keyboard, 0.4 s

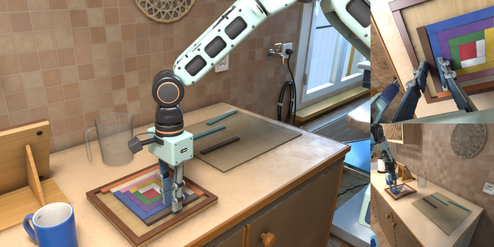R -38 468 635, 0 100 0, -66 0 76, 25. Base. Camera 513, -1 39 92, 100 1 0

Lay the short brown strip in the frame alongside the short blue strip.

> d2 r14 w4
